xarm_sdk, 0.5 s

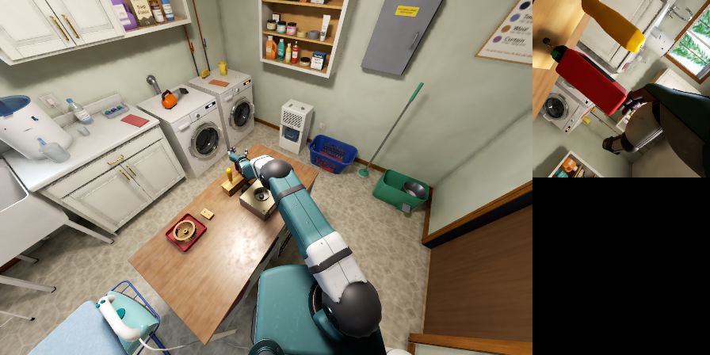R 786 377 247, 98 -13 -16, 12 99 -8, 58, tips 15 10 125, 24 83 126, 7 83 125. Base. Camera 16 178 955, 63 4 -78, 6 -100 0
arm.set_servo_cartesian([786.2, 377.5, 247.2, -152.8, 79.8, -160.1])
arm.set_gripper_position(512)
arm.move_thumb(14.8, 10.2, 124.5)
arm.move_index(24.1, 83.1, 125.7)
arm.move_middle(6.8, 82.9, 125.5)
base.move(0.0, 0.0, 0.0)

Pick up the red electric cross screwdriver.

arm.set_servo_cartesian([792.0, 379.9, 200.0, -152.8, 79.8, -160.1])
arm.set_gripper_position(518)
arm.move_thumb(14.8, 10.0, 124.5)
arm.move_index(24.1, 83.9, 125.6)
